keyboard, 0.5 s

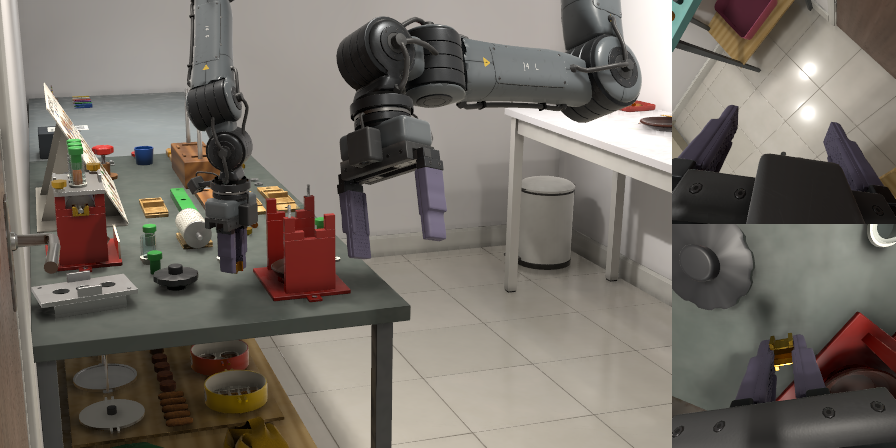R -185 549 1705, 0 100 0, 47 0 88, 21. L 62 304 1030, 9 88 -46, -72 37 58, 94. Base. Camera 593, 0 27 96, 100 0 0

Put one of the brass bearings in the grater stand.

R> d56 r107 s17 q17 x21
